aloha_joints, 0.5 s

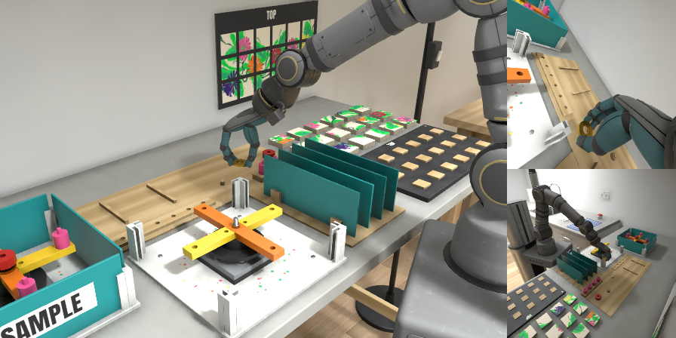R joints 20 12 12 114 10 18 -19, 522 -38 90, 1 -1 -100, 100 3 1, 20, tips 13 23 104, 20 56 105, 5 54 105. Torso joints 525. Base. Camera 133 714 478, 39 -81 -43, -90 -43 0
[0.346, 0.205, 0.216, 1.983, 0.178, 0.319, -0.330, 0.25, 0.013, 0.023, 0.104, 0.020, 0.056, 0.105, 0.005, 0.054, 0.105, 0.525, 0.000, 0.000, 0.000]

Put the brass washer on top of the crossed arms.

[0.065, -0.028, 0.291, 2.182, -0.177, 0.348, 0.234, 0.06, 0.014, 0.034, 0.101, 0.019, 0.050, 0.104, 0.005, 0.049, 0.104, 0.525, 0.000, 0.000, 0.000]
